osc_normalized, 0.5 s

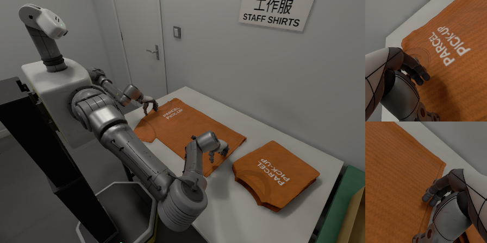R 501 -444 47, 1 0 -100, 100 0 1, 61, tips 12 12 134, 25 90 135, 7 90 135, -11 90 132. L 502 139 45, 0 0 -100, -100 0 0, 61, tips 12 -12 134, 25 -90 135, 7 -90 135, -11 -90 131. Base. Camera -52 -774 792, 53 57 -63, 72 -70 -2

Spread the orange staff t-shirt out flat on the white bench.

[-0.026, 0.000, -0.055, 0.000, 0.000, 0.000, -0.19, 0.000, 0.000, 0.000, 0.000, 0.000, 0.000, 0.000, 0.000, 0.000, 0.000, 0.000, 0.000, -0.026, 0.002, -0.050, 0.000, 0.000, 0.000, -0.19, 0.000, 0.000, 0.000, 0.000, 0.000, 0.000, 0.000, 0.000, 0.000, 0.000, 0.000, 0.000, 0.000, 0.000, 0.000]
